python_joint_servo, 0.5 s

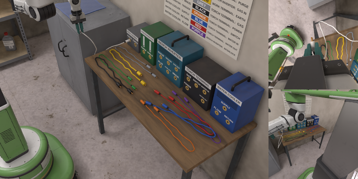R joints -96 74 101 111 -77 -86 -93, 628 208 987, -3 -11 -99, 97 -25 0, 14. Torso joints 544. Base. Camera -182 -1402 2085, 45 57 -68, 77 -63 -2
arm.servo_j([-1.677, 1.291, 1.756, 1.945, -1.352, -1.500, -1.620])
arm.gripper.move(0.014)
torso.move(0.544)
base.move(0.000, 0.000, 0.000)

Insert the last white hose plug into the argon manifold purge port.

arm.servo_j([-1.507, 1.367, 1.752, 1.967, -1.258, -1.467, -1.349])
arm.gripper.move(0.000)
